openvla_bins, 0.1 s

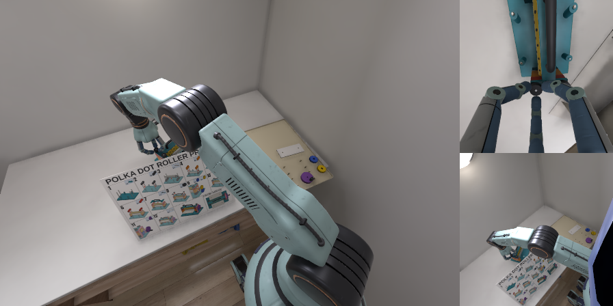R -321 -19 765, 0 59 81, 32 77 -56, 21, tips 0 -18 147, 16 9 147, -16 9 147. Base. Head -26 54. Camera 732, 0 -58 -81

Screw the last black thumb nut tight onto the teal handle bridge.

128 128 128 128 128 128 8 128 126 128 129 129 128 129 127 128 128 128 128 128 128
